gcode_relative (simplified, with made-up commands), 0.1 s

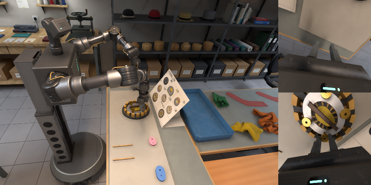R 581 -128 90, 0 0 -100, 62 78 0, 24. L 569 180 126, 0 0 -100, -99 -17 0, 35. Base. Camera 328 -964 904, 20 77 -61, 98 -20 7

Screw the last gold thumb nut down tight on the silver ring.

T1 G91 G1 X-1.0 Y-0.2 Z-0.6 A0.0 B0.0 C1.0 S16.5
